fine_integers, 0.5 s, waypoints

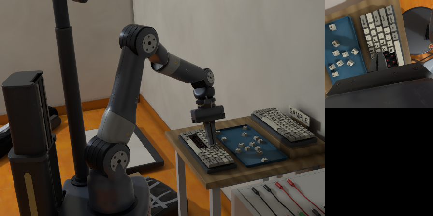R 398 233 50, 12 -33 -94, -94 -34 0, 3. Camera 300 -1347 816, -4 93 -37, 100 2 -6
39800,23292,4984,23790,-16690,4227,276

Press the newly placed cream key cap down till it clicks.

39767,23319,4430,23393,-17131,4186,638
